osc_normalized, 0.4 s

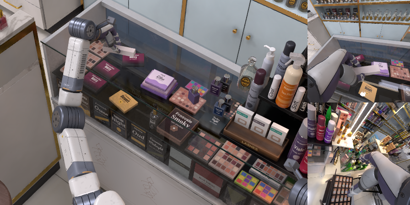R 583 -140 250, 0 0 -100, 100 0 0, 96, tips 15 -12 123, 21 106 124, 4 106 125, -13 107 122, -28 104 102. L 331 799 66, 45 -23 -86, -39 -92 5, 11, tips 15 -28 124, 16 -62 125, 7 -45 63, -10 -43 56, -22 -42 51. Base. Camera -36 -516 1350, 24 60 -76, 94 -33 4

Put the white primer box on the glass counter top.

[0.000, 0.000, 0.000, 0.000, 0.000, 0.000, -1.00, 0.000, 0.000, 0.000, 0.000, 0.000, 0.000, 0.000, 0.000, 0.000, 0.000, 0.000, 0.000, 0.000, 0.000, 0.000, -0.153, 0.326, -0.234, 0.006, 0.003, 0.050, 1.00, 0.000, 0.000, 0.000, 0.000, 0.000, 0.000, 0.000, 0.000, 0.000, 0.000, 0.000, 0.000, 0.000, 0.000, 0.000, 0.000, 0.000, 0.000]
